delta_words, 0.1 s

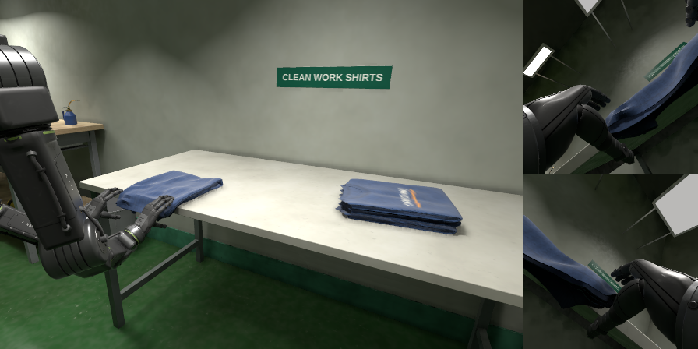R -317 412 886, 52 25 81, 13 -97 21, 81, tips 13 -10 103, 18 89 104, 3 90 105, -11 90 102, -23 86 87. L -520 425 979, 44 21 87, -9 98 -19, 81, tips 13 10 103, 17 -89 104, 4 -90 105, -11 -90 102, -23 -86 87. Base. Camera 408, 0 30 96, 100 -1 0

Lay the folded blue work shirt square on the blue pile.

R right 8 away 16 tipaway 0t500500500i500500501m500500500r501499500l500501500 L right 9 away 17 tipaway 0t500500500i500500500m500500500r500501500l499498498 B500500500
